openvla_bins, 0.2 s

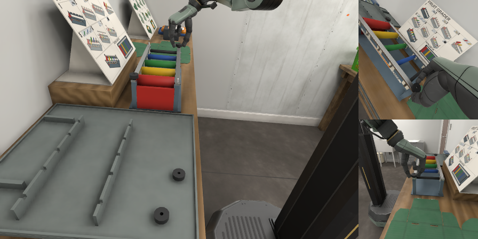R -2 -355 1028, -8 83 56, -94 13 -32, 17, tips 18 31 149, 22 80 150, 9 53 85, -13 49 75. Base. Camera 1268, 8 -83 -55

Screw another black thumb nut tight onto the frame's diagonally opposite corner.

128 128 128 128 128 128 24 118 132 128 137 124 128 128 128 128 128 128 128 128 128 128
